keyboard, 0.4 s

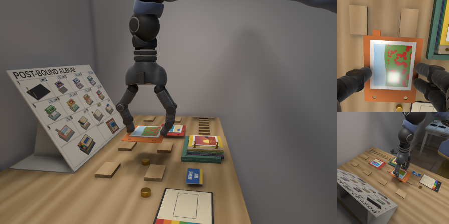R -60 188 612, 0 100 0, 99 0 -14, 75, tips 0 -49 176, 15 49 178, -15 49 178. Base. Camera 295, 0 23 97, 100 1 0

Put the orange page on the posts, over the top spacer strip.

> d80 w46 x14
